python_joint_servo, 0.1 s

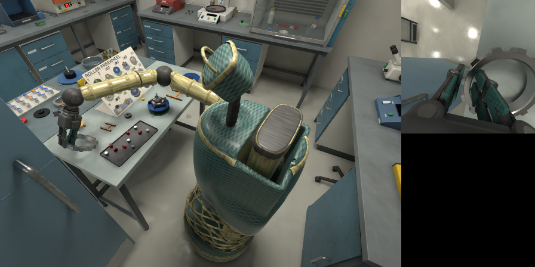R joints 98 -1 95 77 -76 -63 -105, 714 413 105, -1 56 -83, 3 -82 -57, 25. Torso joints 464. Base. Camera -162 536 837, 38 -56 -74, -82 -57 2
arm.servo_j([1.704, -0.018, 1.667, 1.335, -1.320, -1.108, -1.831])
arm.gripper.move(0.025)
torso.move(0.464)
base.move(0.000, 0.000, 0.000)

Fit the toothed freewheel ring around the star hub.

arm.servo_j([1.647, 0.071, 1.734, 1.432, -1.335, -1.006, -1.836])
arm.gripper.move(0.000)
